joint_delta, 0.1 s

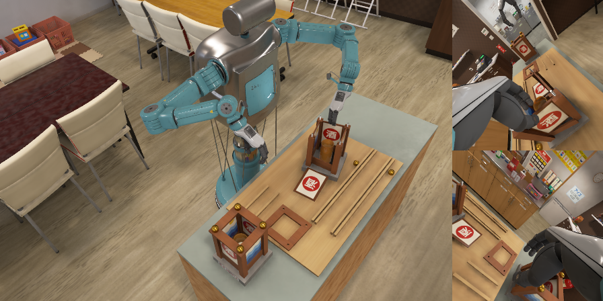R joints 130 89 -110 132 75 -74 44, 399 -361 1153, 0 0 -100, 100 0 0, 49, tips 15 15 125, 21 79 125, 4 79 125. L joints 85 42 -85 102 93 -55 -18, 468 91 1047, 1 1 -100, -27 96 0, 22, tips 15 -29 124, 21 -66 125, 4 -66 125. Torso joints 380. Base. Camera 979 -998 2101, -52 45 -73, 72 69 -10

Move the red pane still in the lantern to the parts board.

R500499500500500500500501t500500500m500500500 L492498500489506502489499t500500500i500500500m500500500 B500500500
